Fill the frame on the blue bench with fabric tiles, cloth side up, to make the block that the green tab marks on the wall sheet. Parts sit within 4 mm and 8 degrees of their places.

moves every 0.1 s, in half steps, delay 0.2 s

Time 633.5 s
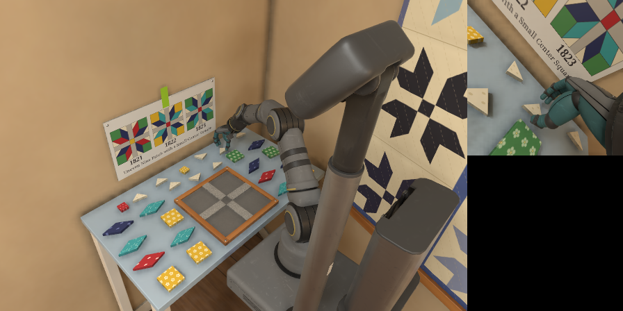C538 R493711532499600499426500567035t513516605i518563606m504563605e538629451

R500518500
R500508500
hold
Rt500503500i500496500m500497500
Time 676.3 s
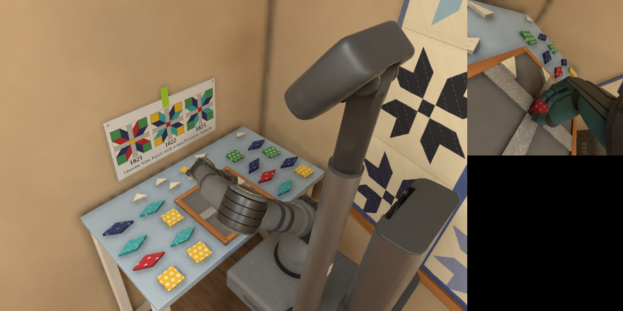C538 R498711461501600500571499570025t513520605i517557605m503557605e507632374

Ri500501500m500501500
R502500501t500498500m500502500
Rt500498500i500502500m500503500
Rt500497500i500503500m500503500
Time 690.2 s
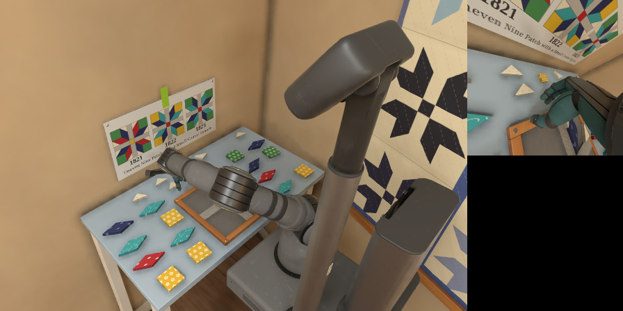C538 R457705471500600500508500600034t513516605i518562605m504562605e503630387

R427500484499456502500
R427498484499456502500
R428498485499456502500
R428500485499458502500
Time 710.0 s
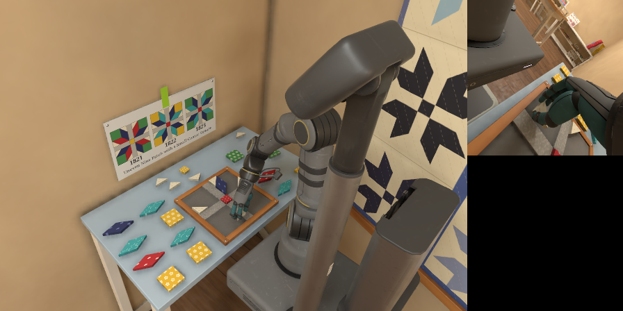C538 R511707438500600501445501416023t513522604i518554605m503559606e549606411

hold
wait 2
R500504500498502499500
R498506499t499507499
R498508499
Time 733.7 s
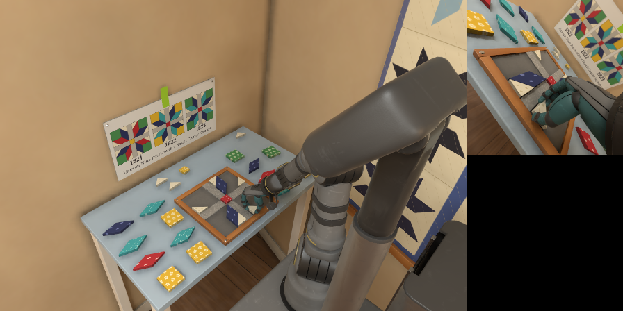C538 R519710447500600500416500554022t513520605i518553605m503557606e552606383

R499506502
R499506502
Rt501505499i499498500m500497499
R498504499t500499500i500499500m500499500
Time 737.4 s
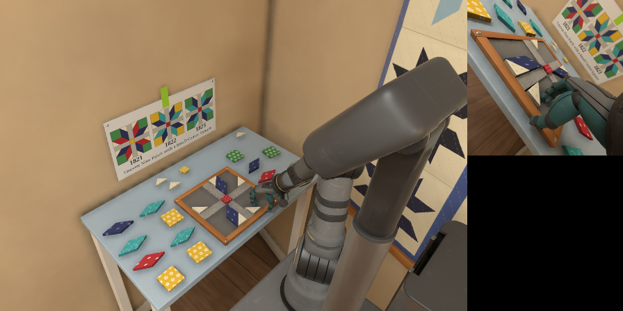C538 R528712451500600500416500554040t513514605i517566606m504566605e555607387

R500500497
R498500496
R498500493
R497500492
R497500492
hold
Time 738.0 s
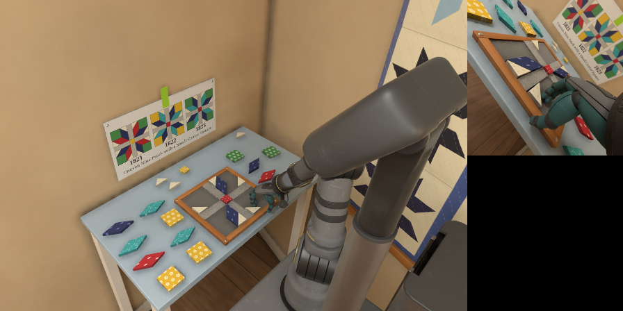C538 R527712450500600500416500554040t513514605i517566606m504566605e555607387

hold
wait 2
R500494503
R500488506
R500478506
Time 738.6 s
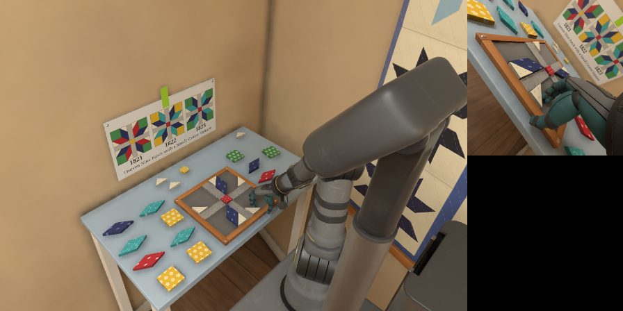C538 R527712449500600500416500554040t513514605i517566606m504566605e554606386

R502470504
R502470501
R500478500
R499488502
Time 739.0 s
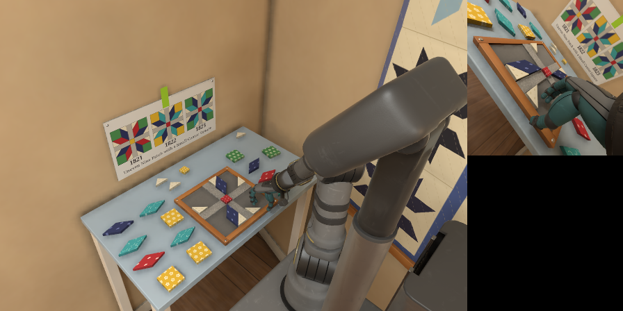C538 R527708450500600500416500554040t513514605i517566606m504566605e554606383

R499496502
hold
hold
hold
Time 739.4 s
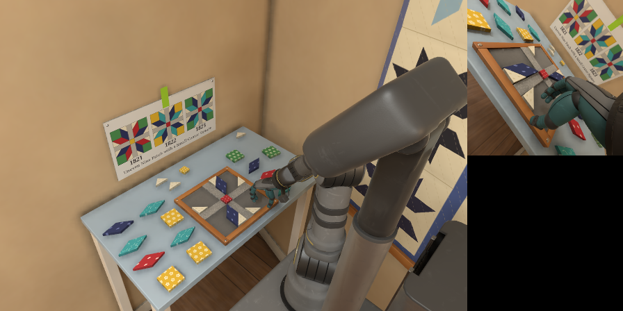C538 R527706450500600500416500554040t513514605i517566606m504566605e553606381

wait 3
R506500508500502500500t500495500i500504500m500505500
R515500519500508500500i500505500
R531498538500516500500t500495500
R546498554500522500500
R561498572500530500500
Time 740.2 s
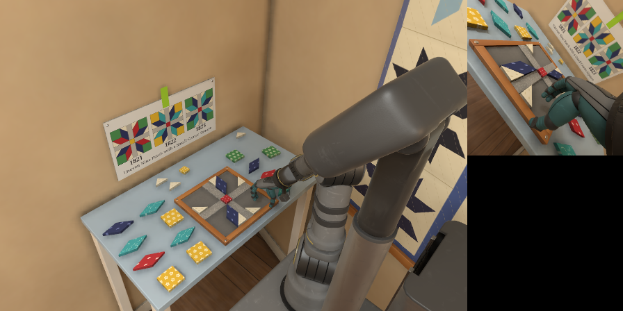C538 R529706452500600500418500557047t513510605i517570606m504570605e553606381

R572500582500534500500
R575502587500538500500
R575504584500536500500
R563508574500532500500
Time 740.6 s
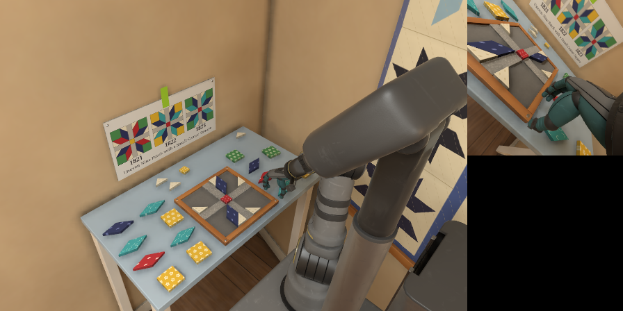C538 R540705464500600500429500571050t513508605i517571606m504570605e557607388

R551512558501526498500
R531516538501516498500
R517516520501508498500
R508512509500504500500
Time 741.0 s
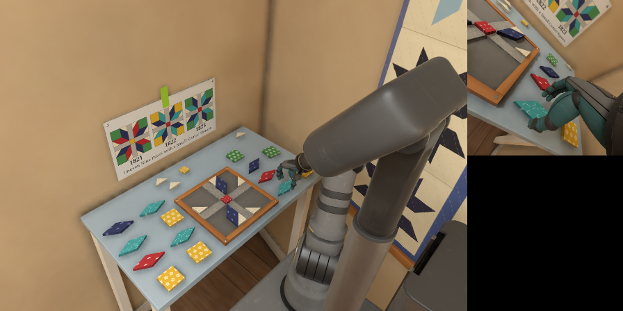C538 R551707476500600499444500583050t513508605i517571606m504570605e561610396

hold
hold
hold
hold
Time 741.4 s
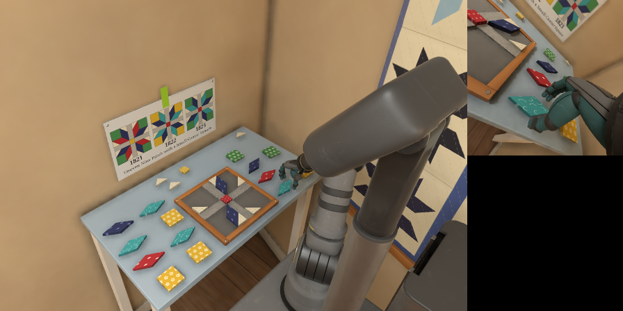C538 R553709478500600499446500584050t513508605i517571606m504570605e562611399

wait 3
R496504502
R492510503
R490520505
R490526505t500502500i500499500m500498500
R495524503t500503500m500499500
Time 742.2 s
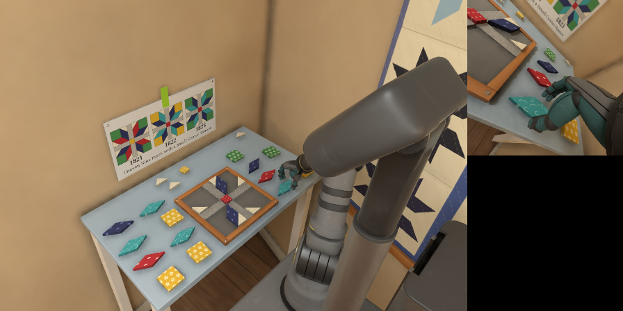C538 R552710479500600500446500584050t513508605i517571606m504570605e562611400

R497518503t500507499i500497499m500497499
R499510502t500499500i500501500m500499500
Rt500504500i500497500m500498500
Rt500498500i500499500m500500501
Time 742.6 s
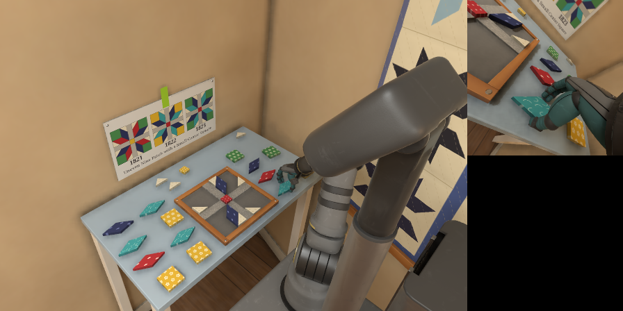C538 R551714479500600499446500584044t513512604i517569605m504568605e564613402

Rt500502500i500498500m500497500
Rt500507500i500494500m500492500
Rt500512500i500488500m500488500
Rt500502500i500496500m500497500
Rt500504499m500500499
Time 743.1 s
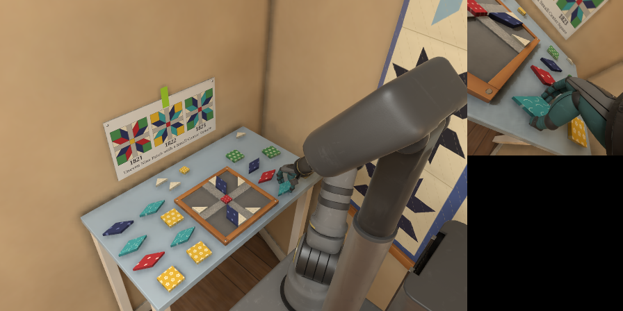C538 R551715479500600500446500584040t513513605i517566605m504565605e564613403

Rt501509498i500499499m500500498
R500500500m500499499
Rt500509499i500494499m500495499
Rm500494499
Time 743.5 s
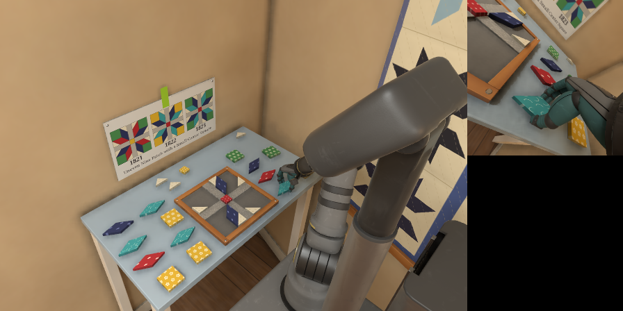C538 R551715479500600500446500584036t513515605i517564606m504564605e564613403

hold
hold
R499488502
R496476502
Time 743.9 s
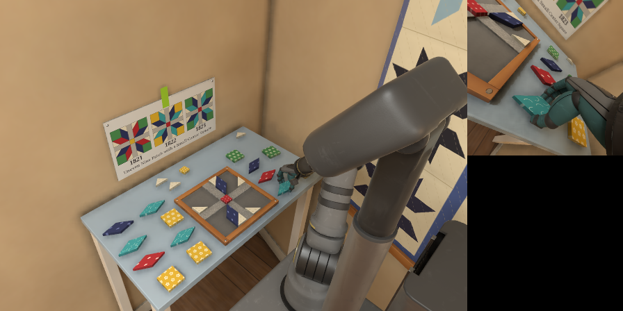C538 R551715479500600500446500584035t513516605i517563605m503563605e564613403

R479458500500496500500
R456448499500492500500
R421458500500488500500
R394476497500484500500
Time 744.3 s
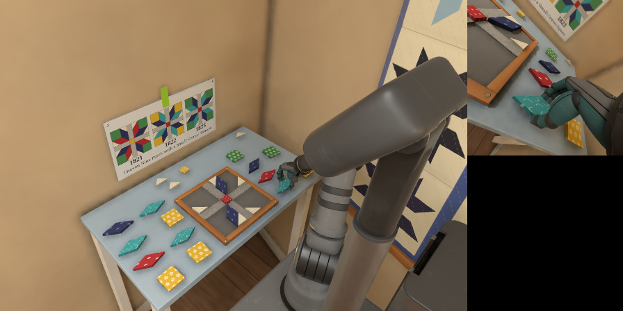C538 R550711479500600500446500584035t513515605i517563605m503563605e562612401

R375492497500480500500
R372498497500480500500
R374500498502480501500
R379500498502482501500
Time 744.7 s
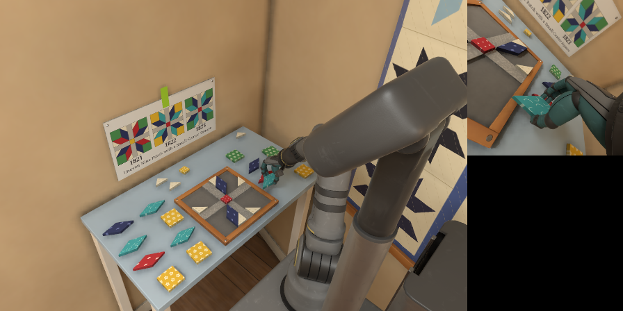C538 R534705479500600500438500579035t513515605i517563605m503563605e557610399

R394504497500484500500
R413506499500486500500
R440510498
R464510498502494501500
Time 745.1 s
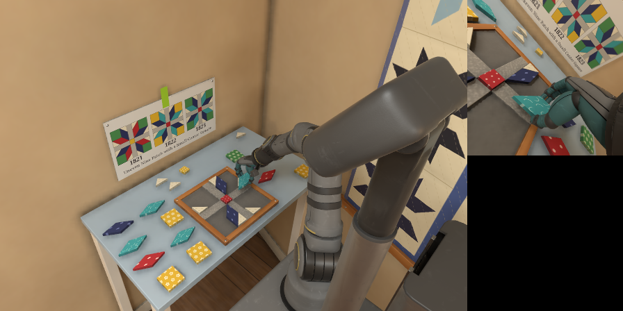C538 R512706478500600500429500571035t513515605i517563605m503563605e552612402

R484508500
hold
R499500502
hold
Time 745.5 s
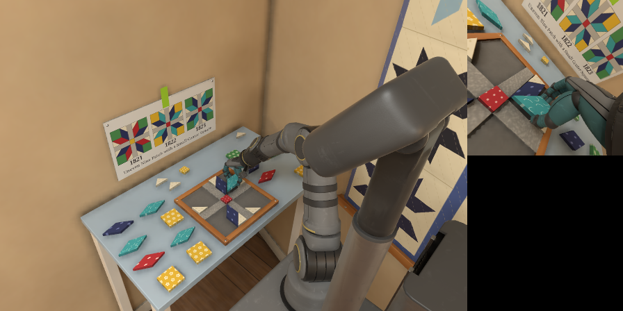C538 R504707478500600500426500568035t513515605i517563605m503563605e549613405

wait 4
R499502502
R500504503498502499500
R499508504
R500508503
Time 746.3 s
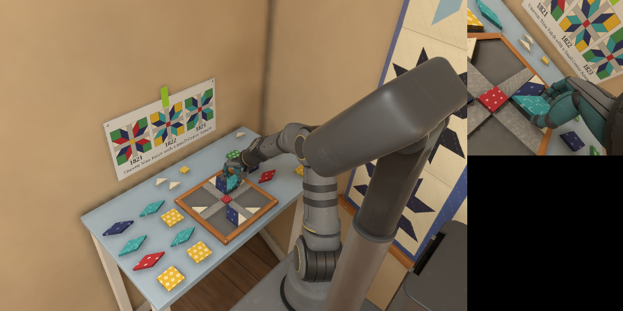C538 R503708478500600501426499568035t513515605i517563605m503563605e549614405

R502510501
R500508500
R500508500
R498506499500502500500
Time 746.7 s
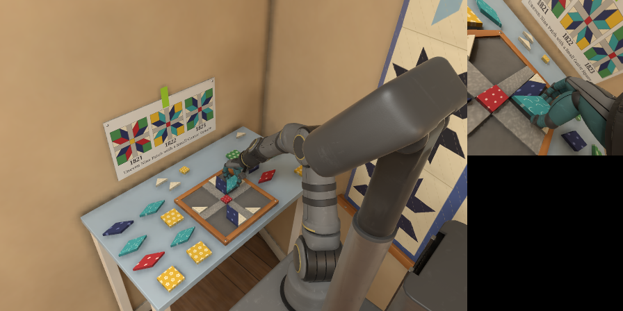C538 R503709479500600500427500568035t513515605i517563605m503563605e549614406

R500506500
R498506499500502500500
R500506500500502500500
R500506500
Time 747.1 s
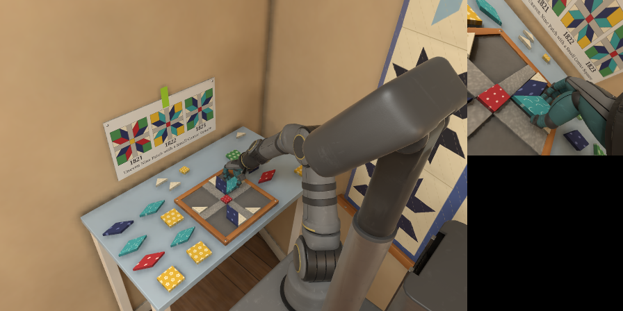C538 R503711479500600500428500569035t513515605i517563605m503563605e549615407

R500504500t500505499i500498500m500498500
Rt499500500i500500501m500499500
Rt500499500i500501500m500501500
Rt500498500i500501500m500502500
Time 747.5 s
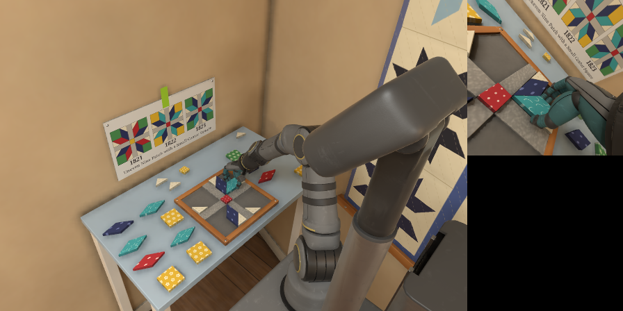C538 R503712478500600500428500569036t513515605i517563605m503563605e549615407

Rt500498500i500502500m500503500
Rt500497500i500503500m500503500
Rt500496500i500504500m500503500
Ri500502500
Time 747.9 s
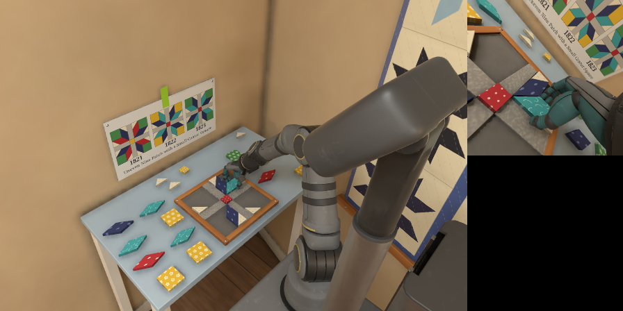C538 R503712478500600500428500569040t513513605i518565606m503566606e549615407

hold
hold
Rt500501500
Rt500501500
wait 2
R500488500
R494476500t500503500i500497500m500497500
R466466502t500505500i500495500m500495500
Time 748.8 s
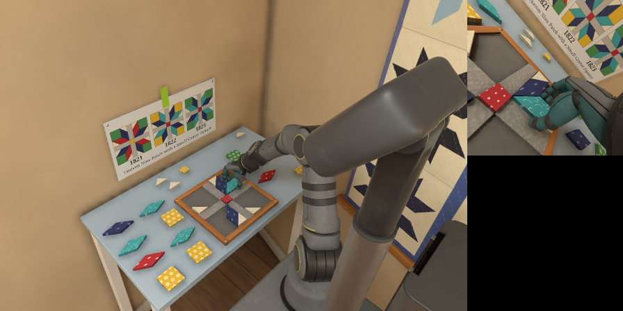C538 R503712478500600500428500569045t512510605i518568606m503568606e549615407

R434466506
R399478510i500497499m500499499
R379490511t500507499i500494499m500497499
R369496513t500501500i500500499m500499500
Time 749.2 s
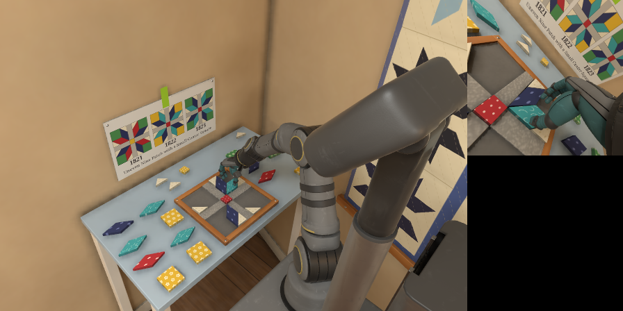C538 R498707479500600500428500569037t513514605i517564606m503564606e546614405

R368498512i500501500
R368500512t500498500
R366500510
R368500512
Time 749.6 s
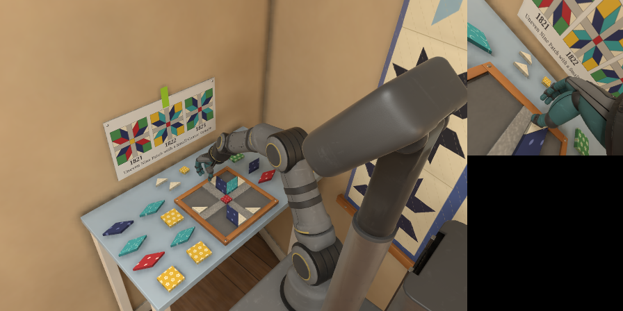C538 R476705481501600499428501569032t513517605i518562605m503562605e532619408

R372502510
R387508510
R408514507
R439518505
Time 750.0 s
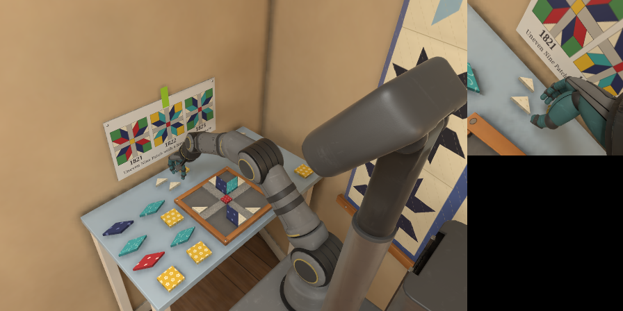C538 R452705483501600499428501569034t512516604i518562605m503563605e517630409

R466520505
R489514504
hold
hold
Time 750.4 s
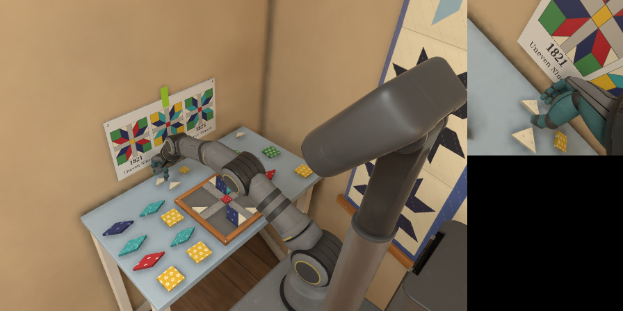C538 R439708484501600500428501569034t512516604i518562605m503563605e509641411

hold
hold
hold
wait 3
R496504502
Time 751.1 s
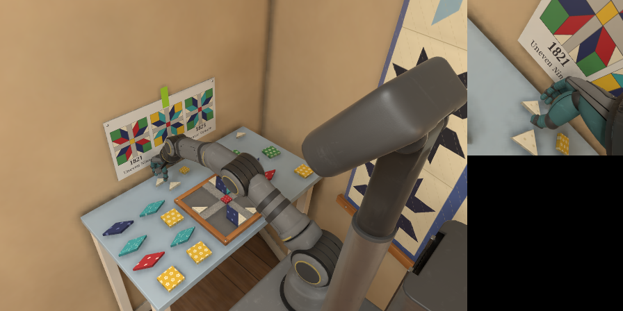C538 R438709484500600500428500569034t512516604i518562605m503563605e509641411

R492508501
R489518501
R489526501
R493524502
R497520500
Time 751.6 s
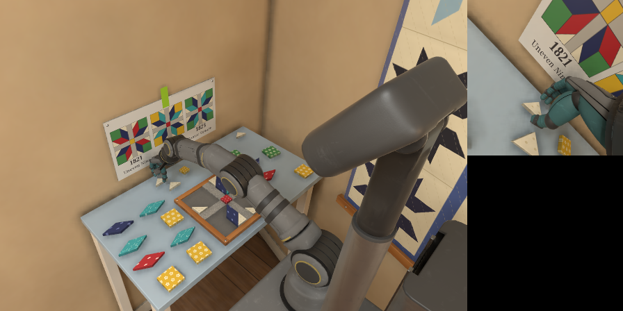C538 R437711485500600500428500569034t512516604i518562605m503563605e508643412

hold
hold
hold
Rt500503500i500498500m500497500
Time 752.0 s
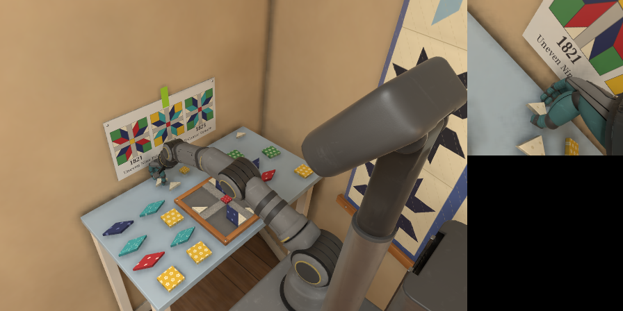C538 R436715485500600500428500569034t512516604i518562605m503563605e507646413

Rt500505500i500496500m500495500
Rt500505500i500496500m500495500
Rt500505500i500496500m500495500
Rt500504500i500496500m500495500
Rt500504500i500496500m500495500
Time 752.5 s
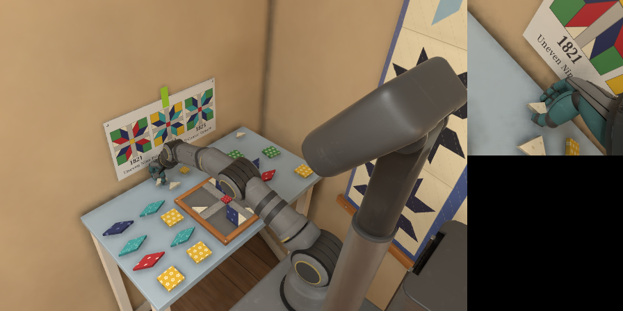C538 R436715485500600500428500569026t513520604i517559605m503558605e507646413

Rt500501500i500496500m500495500
Ri500499500m500499500
Rt500505499i500498500m500499499
Rt501510498i500497499m500498499
